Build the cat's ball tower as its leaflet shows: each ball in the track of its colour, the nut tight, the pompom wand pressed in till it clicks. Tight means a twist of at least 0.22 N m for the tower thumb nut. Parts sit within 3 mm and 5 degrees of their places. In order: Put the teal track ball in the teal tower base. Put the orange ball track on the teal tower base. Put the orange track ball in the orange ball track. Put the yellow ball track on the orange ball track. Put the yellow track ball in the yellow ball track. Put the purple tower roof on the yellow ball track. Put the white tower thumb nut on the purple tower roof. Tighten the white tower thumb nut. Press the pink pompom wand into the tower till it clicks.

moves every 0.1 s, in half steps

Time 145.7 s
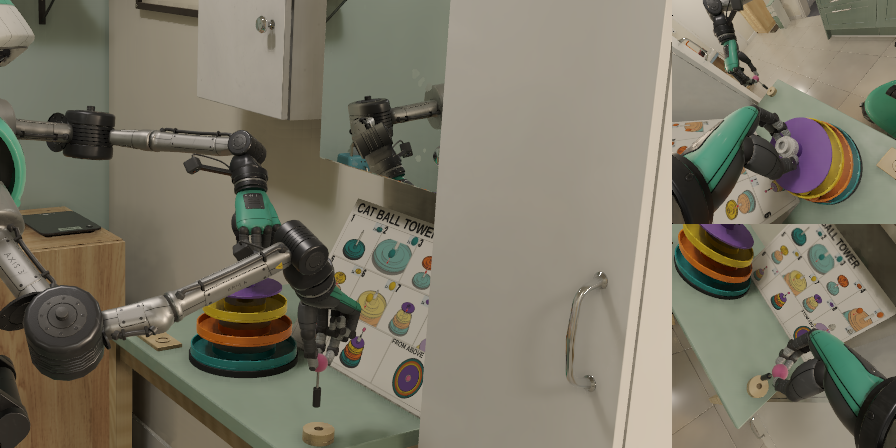C514 R501644624500600500543500590018t514529624i523562625m506562625r490543556l478541551e423619563 L466637700500600501472499596030t518476624i523431625m505431625r490457556l478458551e384589752

R462442583 Lt499509500i500492500m501491500r500502504l500501503
R462444587 L500492500t498513500i501487500m501483500
R460448589t502523492i498487495m500486493 L498478500t497511500i501490500m501487500r500502507l501502506
R458448589 L492460502m500495500l500501503
R458448589 L466450509500502500500r500500504l500500503
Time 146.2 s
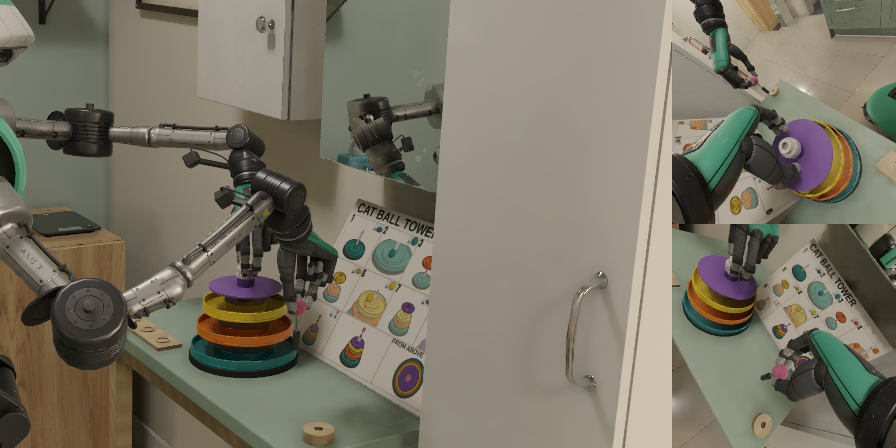C514 R491630646500600500543500590018t514529624i523561625m506562625r490543556l478541551e429619572 L465633700500600501471499596056t516489624i524418625m506416625r490459562l478460556e384587753

R458448589500502500500 L434450515500504500500t499500500r500500502l500500502
R458448589 L406462522500508500500r500500502e433484558
R458448589 L395478524500510500500e421488558
R460448589 L393504526500510502500r500500502l501500501
R460450589502502500500 L397526524500510502500
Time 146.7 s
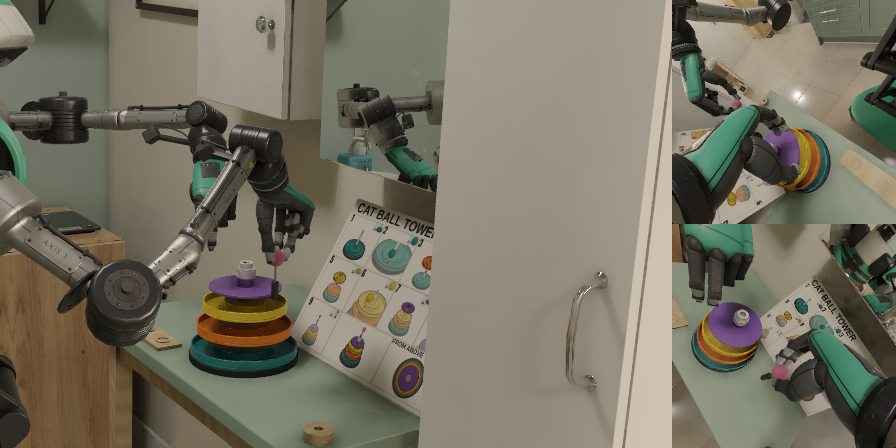C514 R481617669500600500544500590018t514529624i523561625m506562625r490543556l478541551e437616587 L444625706501600501477499597056t515489624i524418625m506417625r490459565l478460558e367584766

R460458591 L406552522498510502500
R458464593 L418566518498508502500l500501501
R456476595 L436564513498506502500
R458488591 L456548511
R468498571 L478526504
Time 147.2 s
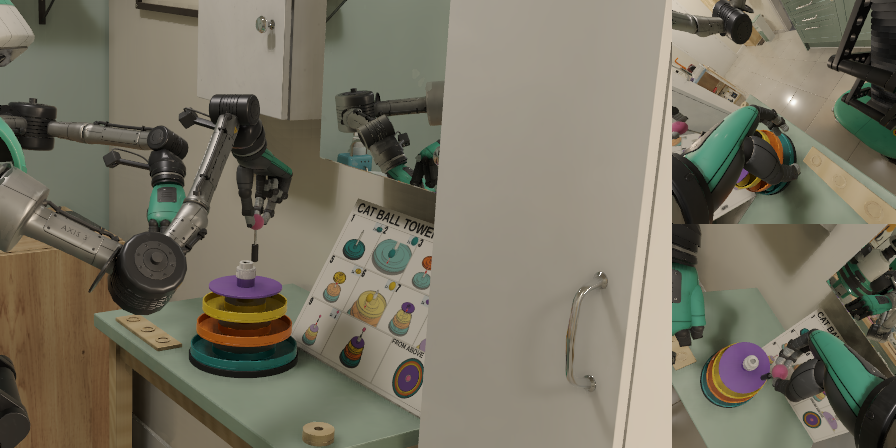C514 R470609693499600500545500589018t514529624i523561625m506562625r490543556l478541551e440611606 L425639710501600500483500598056t515489624i524418625m506417625r490459566l478461560e350589772

R479502548
R489502526 L498500498
R492502512t503524491i498488496m499487494
R496500504
R498500502
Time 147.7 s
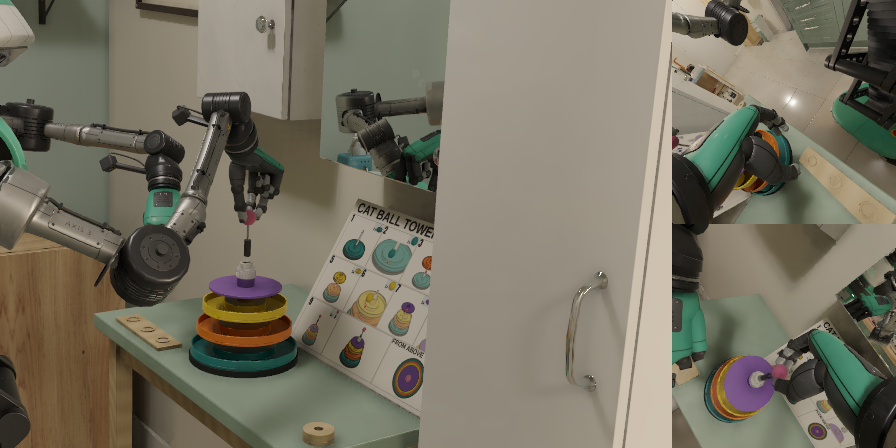C514 R467610700499600500545500589018t514529624i523561625m506562625r490543556l478541551e440611612 L424640710500600500483500599056t515489624i524418625m506417625r490459566l478461560e349590772

R500498502
hold
hold
hold
R498510500
R498520500
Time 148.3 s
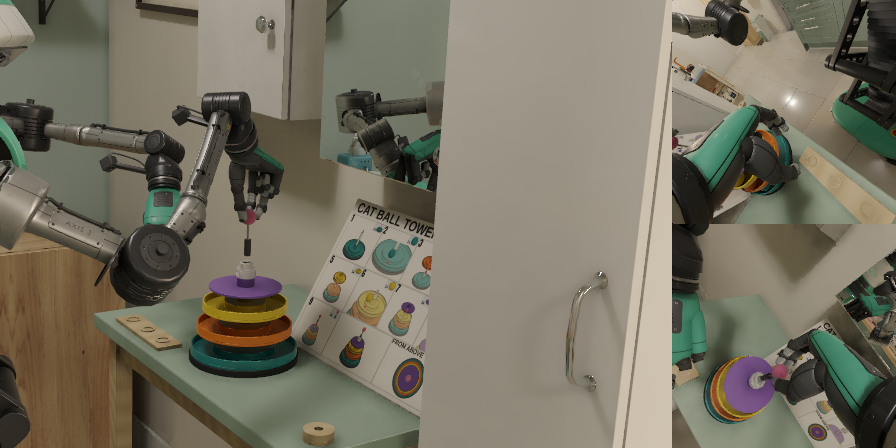C514 R467610700500600500545500590018t515529624i523561625m505562625r490543556l478541551e439611612 L424640710500600500483500599056t515489624i524418625m506417625r490459566l478461560e349590772

R498524500
R500522500
R500520500
R500520500
hold
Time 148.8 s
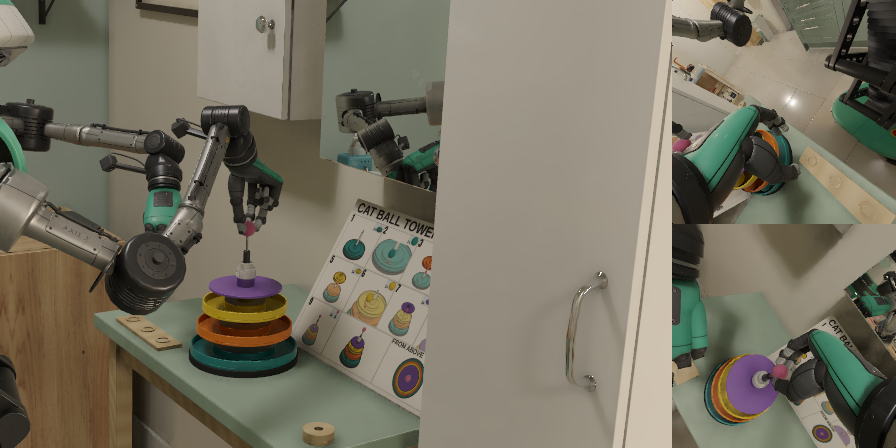C514 R467615701500600501545500589018t514529624i523561625m505562625r490543556l478541551e438614610 L424640710500600500483500599056t515489624i524418625m506417625r490459566l478461560e349590772

R500510500
R500510500498500500500
hold
Rt502518495i499491497m500491496
R500508500t500506499i500497499m500497499
Rt500499500i500501500m500501500
R500506500t500499500m500501500
R500504500t500499500i500502500m500502500
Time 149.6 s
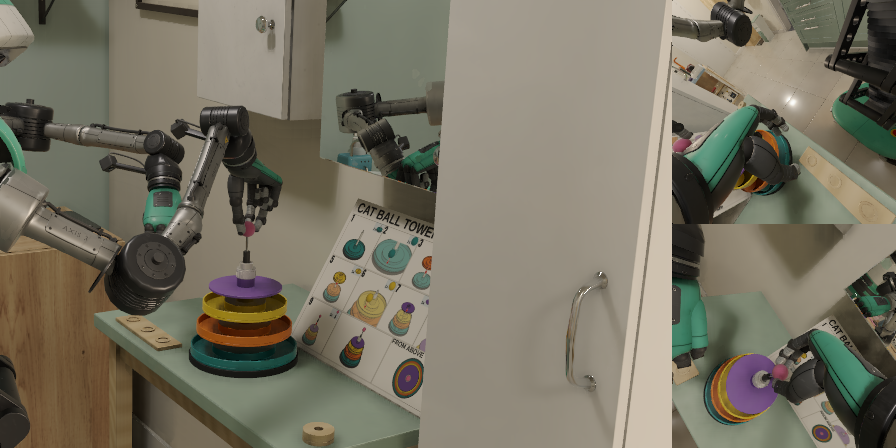C514 R467616701500600500545500589022t514526624i523563625m505563625r490543556l478541551e438614611 L424640710500600500483500599056t515489624i524418625m506417625r490459566l478461560e349590772

R500500500t500498500i500503500m500502500
R500494498t500495500i500507500m500507500r500499501l500499501
R500476498t501489500i500513500m500513500r500499502l500499504
R502458492t501485500i500516500m501516500r500498506l500499503
R503450460t501490500i500512500m501512500r500499504l501499506
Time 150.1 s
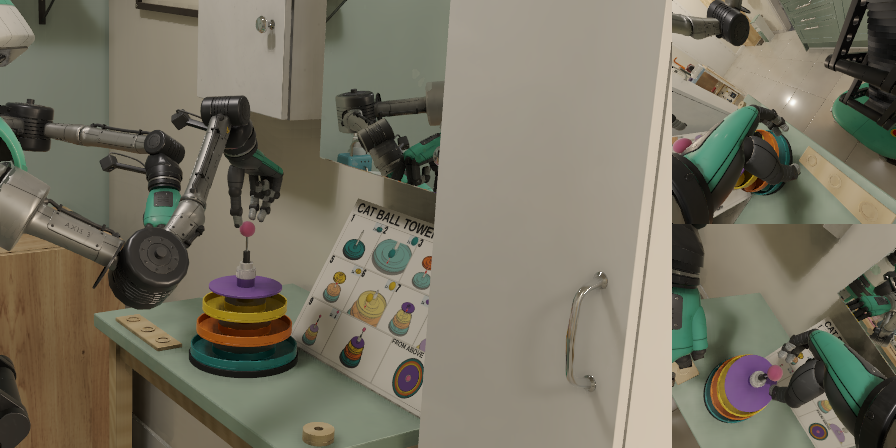C514 R467610699500600500545500590050t515514624i524578625m506578625r490541560l478540554e439612611 L424640710500600500483500599056t515489624i524418625m506417625r490459566l478461560e349590772

R506454424t500495500r500497504
R510468396r500498503l501499504
R511482386i500501500r500499503
R511496382
R509502388
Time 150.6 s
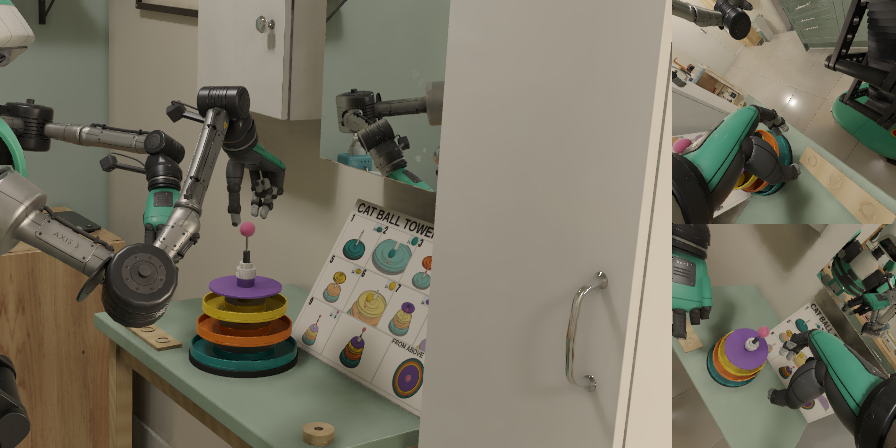C514 R469605673501600501545499589056t515511624i524582625m506582625r490539564l479539559e439613594 L424640710500600500483500599056t515489624i524418625m506417625r490459566l478461560e349590772

R506506406r500501501
R504504430r500501501
R503502462r500501501
Rr500500501
hold
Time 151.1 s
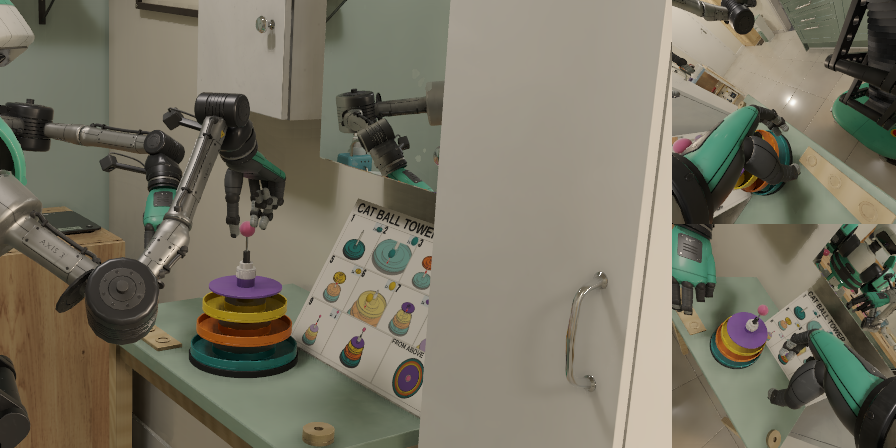C514 R470605661500600500545500589056t515511624i524582625m506582625r491540565l479539559e436615583 L424640710500600500483500599056t515489624i524418625m506417625r490459566l478461560e349590772

R500500500
hold
hold
hold
hold
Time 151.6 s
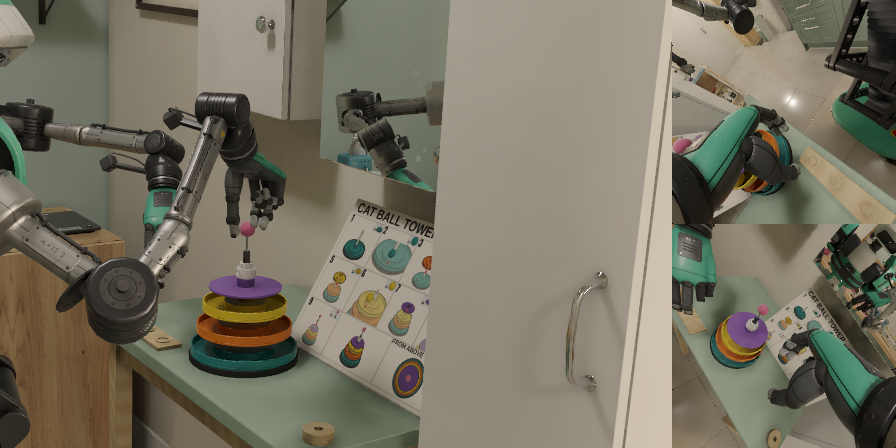C514 R470605661500600500545500589056t515511624i524582625m506582625r491540566l479539559e436615583 L424640710500600500483500599056t515489624i524418625m506417625r490459566l478461560e349590772

hold
hold
hold
hold
hold
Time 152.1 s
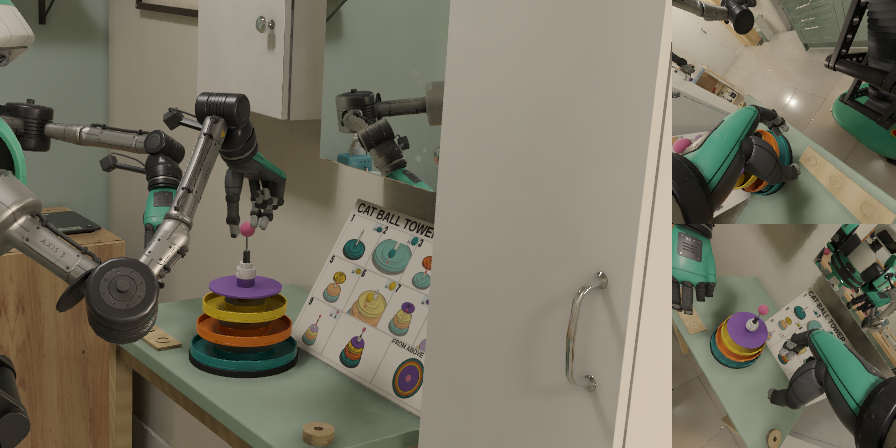C514 R470605661500600500545500589056t515511624i524582625m506582625r491540566l479539559e436615583 L424640710500600500483500599056t515489624i524418625m506417625r490459566l478461560e349590772

done
